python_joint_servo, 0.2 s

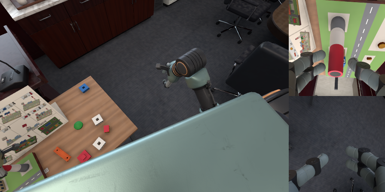R joints -6 17 139 15 -104 43, 425 -266 304, 45 0 -89, 77 -50 39, 27, tips 0 -23 145, 12 22 146, -12 22 146. L joints -10 47 98 21 -96 26, 340 569 161, -15 44 -88, -94 -35 -2, 36, tips 0 27 145, 12 -26 146, -12 -26 146. Torso joints 888. Base. Camera 111 -23 830, 43 -18 -89, -38 -92 0
right.servo_j([-0.108, 0.294, 2.431, 0.254, -1.822, 0.756])
right.gripper.move(0.027)
right.move_thumb(0.000, -0.023, 0.145)
right.move_index(0.012, 0.022, 0.146)
right.move_middle(-0.012, 0.022, 0.146)
left.servo_j([-0.182, 0.827, 1.702, 0.370, -1.679, 0.454])
left.gripper.move(0.036)
left.move_thumb(0.000, 0.027, 0.145)
left.move_index(0.012, -0.026, 0.146)
left.move_middle(-0.012, -0.026, 0.146)
torso.move(0.888)
base.move(0.000, 0.000, 0.000)

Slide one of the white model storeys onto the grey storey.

left.servo_j([-0.198, 0.891, 1.757, 0.435, -1.710, 0.492])
